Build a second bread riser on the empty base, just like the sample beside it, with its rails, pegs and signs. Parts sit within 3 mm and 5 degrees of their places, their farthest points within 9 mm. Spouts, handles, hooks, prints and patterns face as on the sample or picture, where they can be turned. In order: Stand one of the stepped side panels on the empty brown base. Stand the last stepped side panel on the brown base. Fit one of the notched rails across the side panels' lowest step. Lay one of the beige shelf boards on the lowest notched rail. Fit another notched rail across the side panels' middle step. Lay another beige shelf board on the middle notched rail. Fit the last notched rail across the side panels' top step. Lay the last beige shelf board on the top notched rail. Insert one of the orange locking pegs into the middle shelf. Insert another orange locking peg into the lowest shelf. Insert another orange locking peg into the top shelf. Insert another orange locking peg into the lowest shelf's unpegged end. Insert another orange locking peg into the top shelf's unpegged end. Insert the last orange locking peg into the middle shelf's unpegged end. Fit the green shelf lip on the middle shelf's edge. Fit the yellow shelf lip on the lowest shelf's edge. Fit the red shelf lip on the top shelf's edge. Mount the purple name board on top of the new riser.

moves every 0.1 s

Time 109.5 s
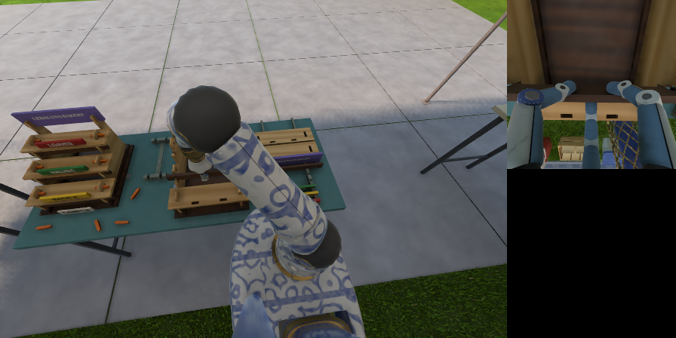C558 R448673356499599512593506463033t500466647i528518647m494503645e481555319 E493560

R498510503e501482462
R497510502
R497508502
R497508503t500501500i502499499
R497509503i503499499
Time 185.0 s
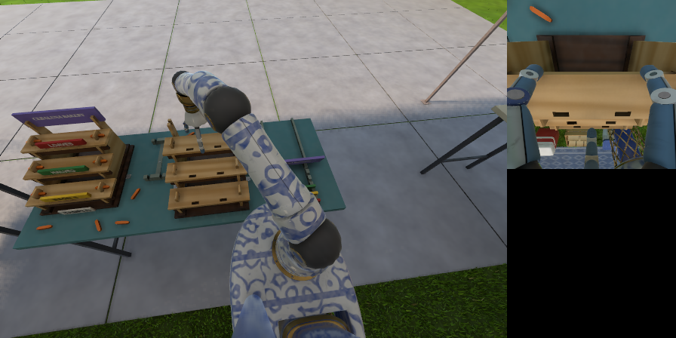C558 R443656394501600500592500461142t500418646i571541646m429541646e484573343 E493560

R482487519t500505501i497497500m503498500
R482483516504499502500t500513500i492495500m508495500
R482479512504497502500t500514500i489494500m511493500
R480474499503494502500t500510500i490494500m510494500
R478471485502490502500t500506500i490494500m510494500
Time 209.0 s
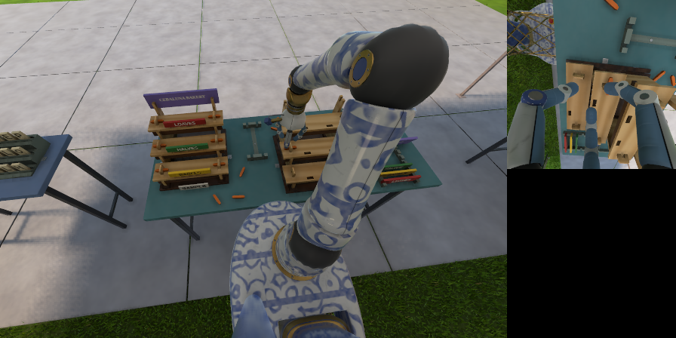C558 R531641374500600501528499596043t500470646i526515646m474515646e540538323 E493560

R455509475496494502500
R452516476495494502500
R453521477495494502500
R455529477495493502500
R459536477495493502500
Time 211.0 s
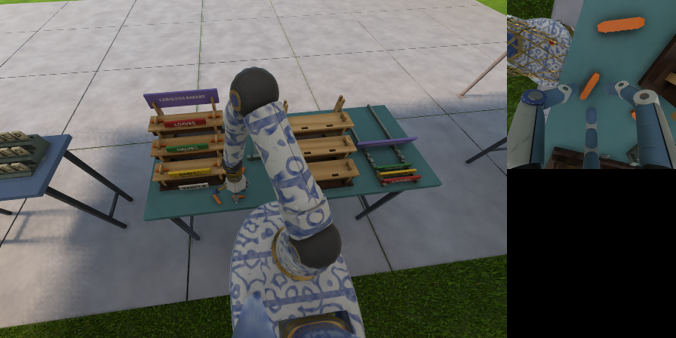C558 R480701346500600501498499600044t500470646i526515646m474515646e498566347 E493560

hold
R504503507t500502500i498499500m502499500
R505507508t500504500i496498500m504498500
R505512508499501499500t500504500
R505515507t500504500i496498500m504498500
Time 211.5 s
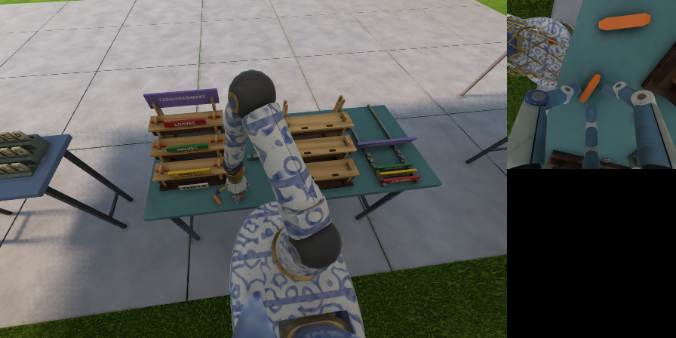C558 R481704346500600501497499600036t500474646i522513646m478513646e497568348 E493560

R505516507t500504500i496498500m504498500
R505513507t500504500i496498500m504498500
R506509508t500504500i496498500m504498500
R506507507t500504500i496497500m504498500
Rt500504500i496497500m504498500
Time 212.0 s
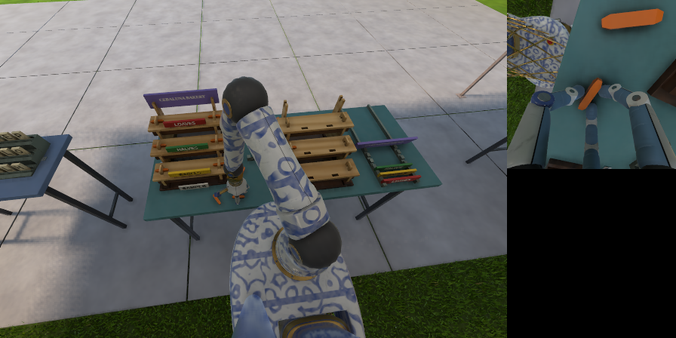C558 R480708346500600501497499600023t500480646i517510646m483510646e493572349 E493560

Rt500504500i496497500m504498500
Rt500504500i496498500m504498500
Rt500504500i496498500m504497500
Rt500499500i500499500m504497500
Ri501500500m504497500
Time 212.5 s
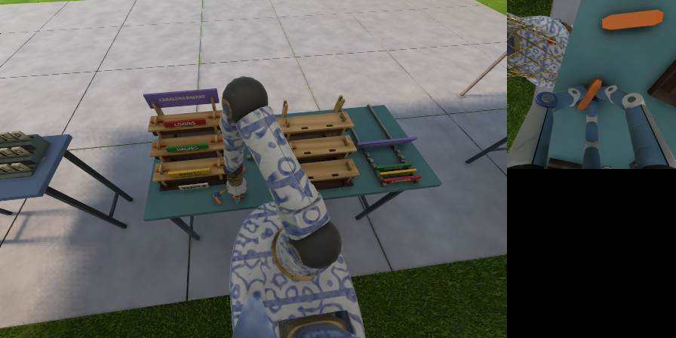C558 R480708346500600501496499600016t500483647i513508647m487508647e493572349 E493560

Rt500504498i497497498m503498498
R506503508t500509497i491495496m506496496
R506497508t500512495i488492494m509494494
R508490508t500512495m508493495
R516481510i496493497m505493497
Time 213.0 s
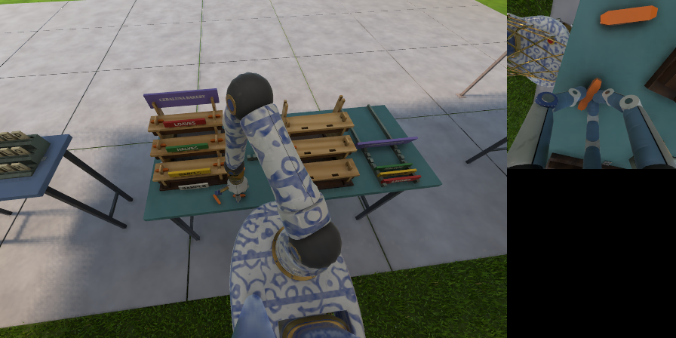C558 R482704347500600501497499600007t500484646i506507644m493507644e496569349 E493560

R524474513500500499500t500510496i494494496m506494496
R531472515500498499500
R538473517499497499500
R544475518
R545477518499497498500
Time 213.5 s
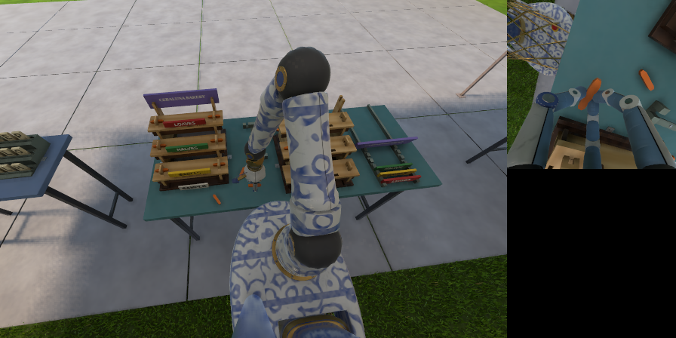C558 R500691353499600501496499600007t500483647i506507644m494507644e519557347 E493560

R545478519500497499500
R546479521e544460454
R546480520500498500500e542462450
R547481519500497500500e537463446
R548483519
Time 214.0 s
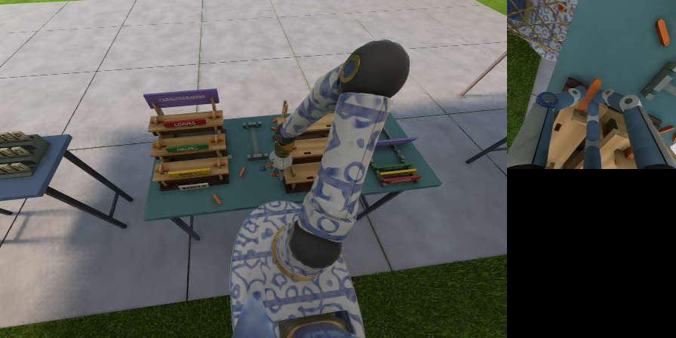C558 R529679361500600501491499600007t500483647i506507644m494507644e546551341 E493560

R550488520500498500500
R550496520
R549505519500499500500
R539515517501499500500
R529522516501499500500
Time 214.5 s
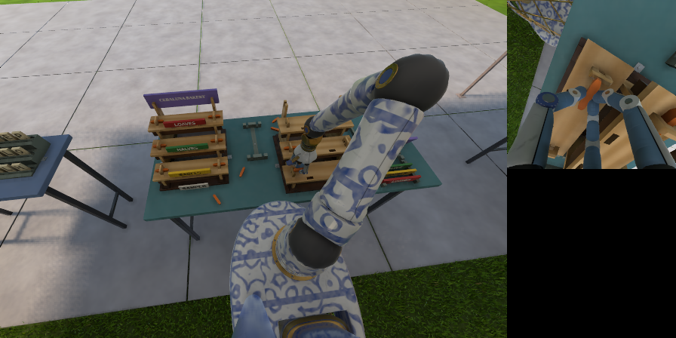C558 R552680366500600499488501599007t500483647i506507644m494507644e562555338 E493560

R517520513
R509516509
R504513507
R503511507
R503506506
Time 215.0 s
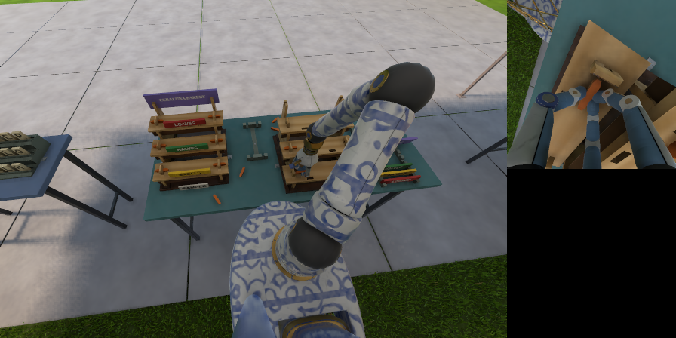C558 R556689368500600499488501599007t500484647i506507644m494507644e565561343 E493560

hold
hold
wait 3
R503501506
R503501507
hold
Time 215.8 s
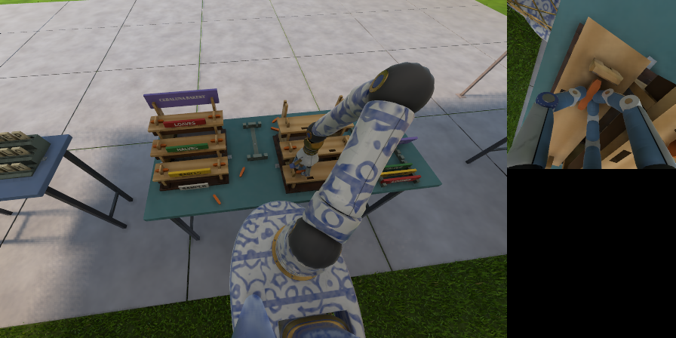C558 R556689369501600500488500599007t500483647i506507644m494507644e565561343 E493560

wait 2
Rt500505498i497497498m503497498
Rt500501500i499500500m501500500
Rt500499500i501500500m499500500
Rt500498500i502500500m498500500
Rt500498500i502501500m498501500
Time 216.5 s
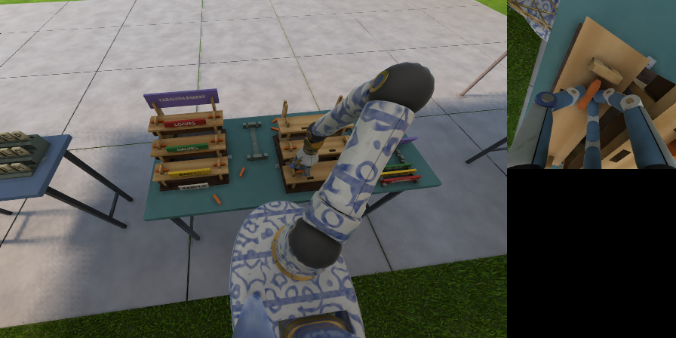C558 R556689369501600500488500599011t500481647i508508645m492508645e565561343 E493560

Rt500497500i503501500m497501500
R502499505t500494500i508503501m492503501
R502496504t500494499i509503501m492503501
R503493504t500499499i507502501m493502501
R504493504i505501501m495501501
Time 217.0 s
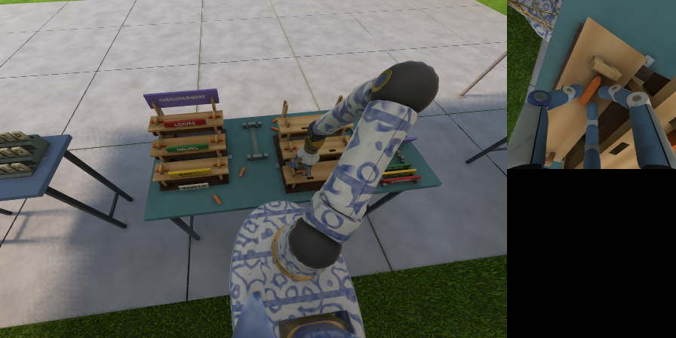C558 R557686369501600500488500599026t500476646i517511646m483511646e565560342 E493560

R503496504t500502500
hold
R501501505
hold
R502501504t500502500i499499500m501499500
R505501504500504501500t500508500i494496500m506496500
R509501505500510501500t500505500i497498500m503498500
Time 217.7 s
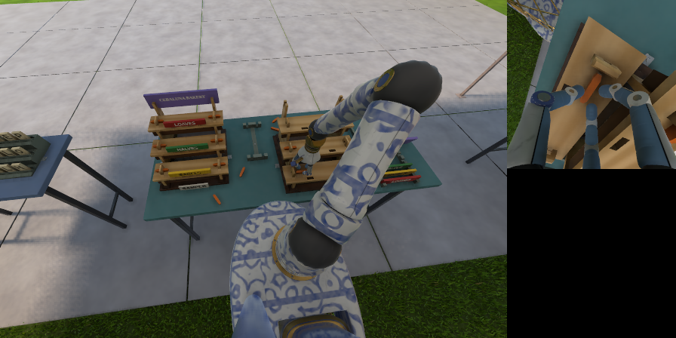C558 R558685369500600500491500600023t500481646i517510646m483510646e565559341 E493560

R516501505500518500500t500508497i490494496m510494496e504472463
R521501504500524500500t500501500i499499500m501499500
R522501504501525500500t500503501i498499501m502499501
R520502505501524500500i499500502m500500502
R514504504500517501500t500503501i497499501m503499501
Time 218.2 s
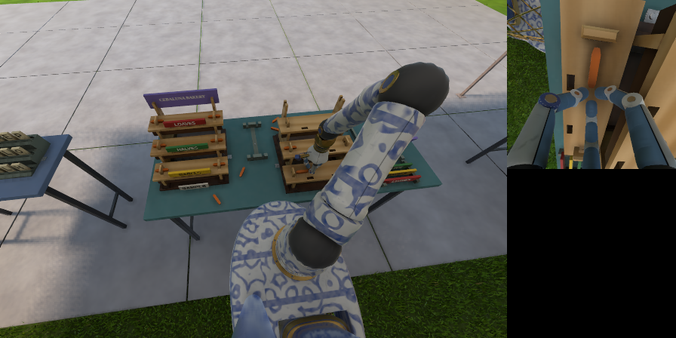C558 R567685369501600500531499595011t500487647i512507646m488507646e567559339 E493560

R508507503500509501500t500508496i491495495m509495495
R502509503t500517490i479488486m521488486
R497510503500501500500t500499501i501500501m499500501
R493507502
R490503502
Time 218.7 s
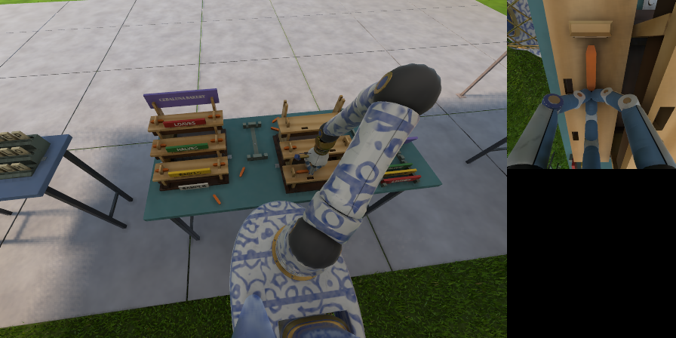C558 R566689369500600500539500592003t500490646i508505646m492504645e566561342 E493560

R489501502
R489502502
R488502502
R486502502
R487502502t500499500
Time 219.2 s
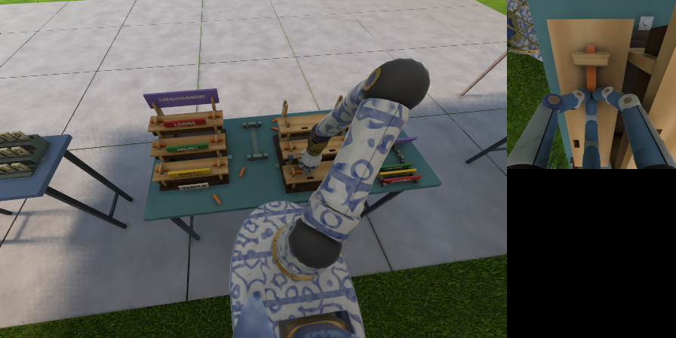C558 R559688368500600500539499592005t500490647i509505646m490505646e561559343 E493560

R491501502
R496501503
hold
R501502504
hold
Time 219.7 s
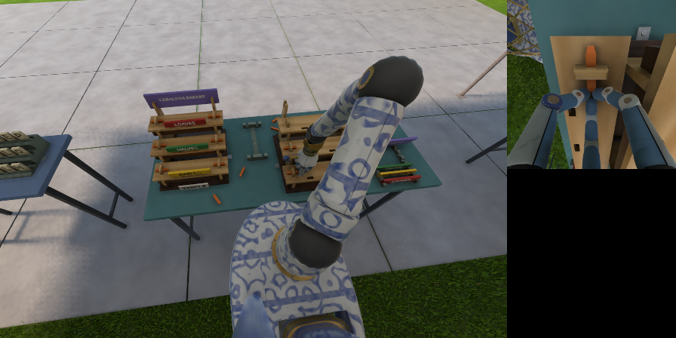C558 R556688368500600500539500592006t500489646i509505646m490505646e559559344 E493560

hold
R506499503t500498500i502501500m498501500
R508497502t500492500i508504500m494504500
R506493502t500487500i511507500m489507500
R502488502t500484500i514508500m486508500
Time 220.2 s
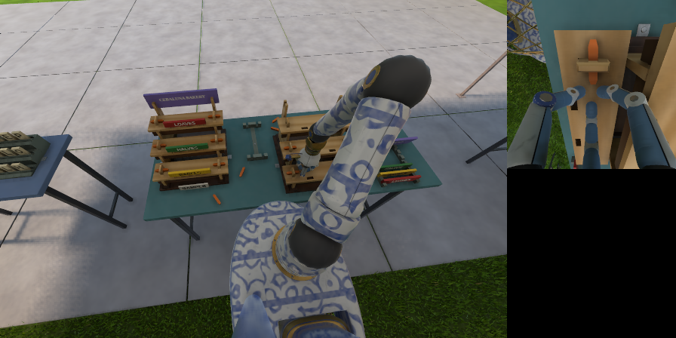C558 R557686367500600500539499592025t500479647i517510646m483510646e560557342 E493560

R496478499500501501500
R489468497500502501500m493504500
R478462496500503501500i503502500
R469461496500504502500
R462464496499505503500
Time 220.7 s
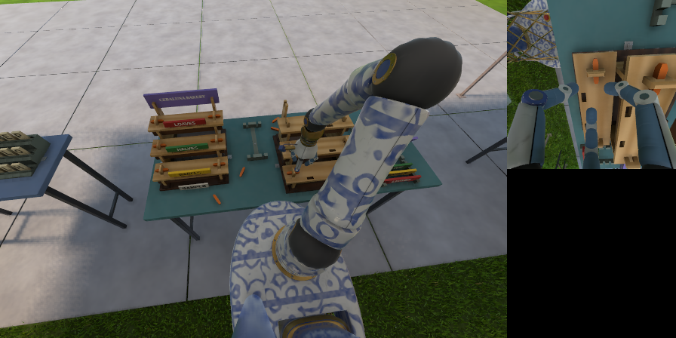C558 R547666363500600501545499590044t500470647i526515646m474515646e553545329 E493560

R457471495498505503500
R453477494497505503500
R451484494497505503500
R447493493496506503500
R445501493496506502500
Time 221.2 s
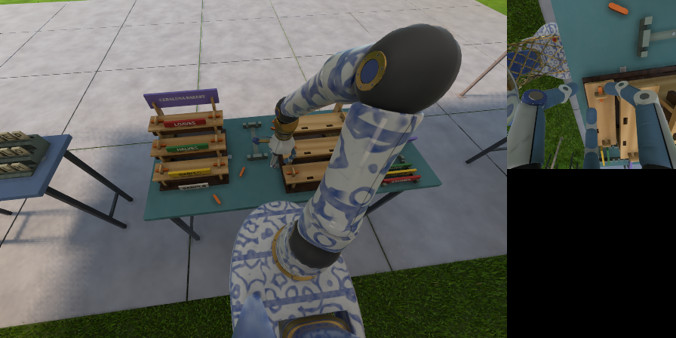C558 R521654359499600501554500584044t500470647i526515646m474515646e541537320 E493560

R445507491496506502500
R443511488496506502500e478484461
R443514486496506502500e481486466
R445516486497505502500e480487469
R446520488498505502500e478488474
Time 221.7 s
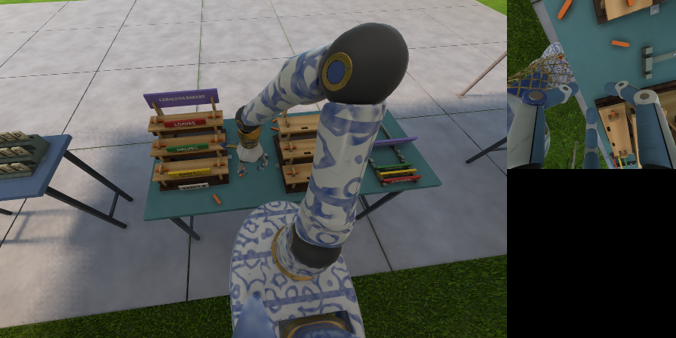C558 R493658352500600502565499576044t500470647i526515646m474515646e531539326 E493560

R448525489499507502500e475491479
R455533490499507501500e472494485
R460538490499506501500e468497487
R461539492500506502500
R461540493501506502500
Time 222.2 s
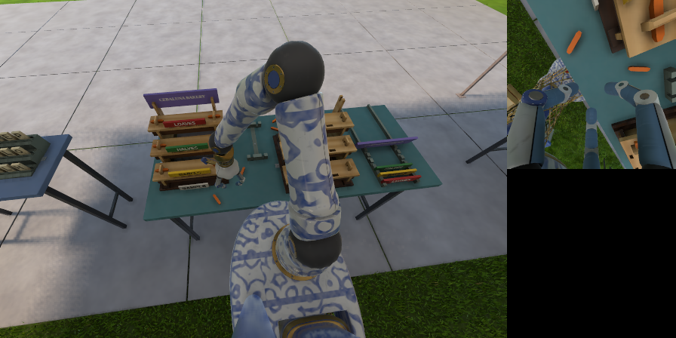C558 R475675347501600501573499568044t500470647i526515646m474515646e513551339 E493560

R463542494501505501500
R465542496501504500500
R470539497501503500500
R474535497501502500500
R481525499
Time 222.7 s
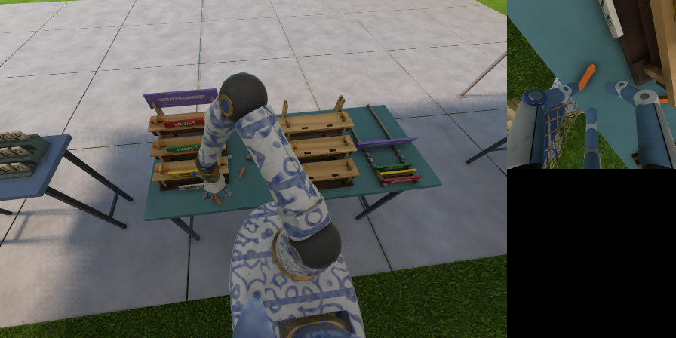C558 R458698343500600501579500561044t500470647i526515646m474515646e492567345 E493560

R487517501
R492509502
hold
hold
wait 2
R497501502500500499500
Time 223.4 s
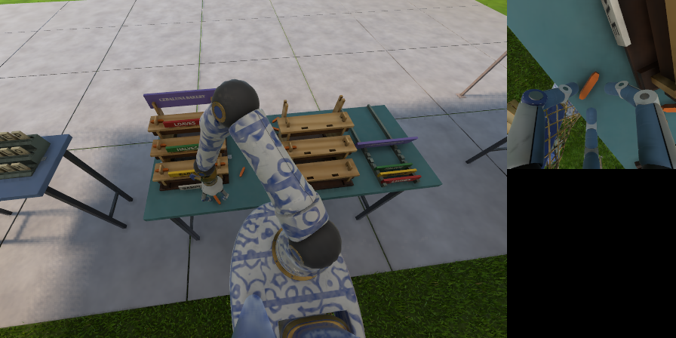C558 R456701343499600502579500562044t500470647i526515646m474515646e488570345 E493560

R496501501
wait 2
R497502502
hold
Rt500502500i499499500m501500500
R498506503t500505500i496498500m504498500
R498511503500500499500
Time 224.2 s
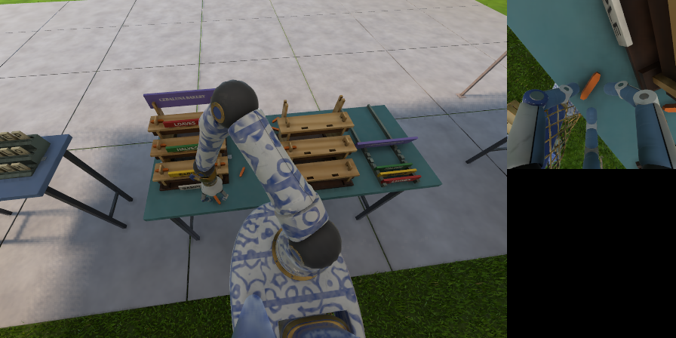C558 R456701343499600502579500561041t500472647i525514646m475515646e488571344 E493560

R497515502t500505500i496498500m504498500
R497516502t500505500i496498500m504498500
R497514502t500505500i496498500m504498500
R497510503t500505500i496497500m504498500
R498507502t500505500i496497500m504497500
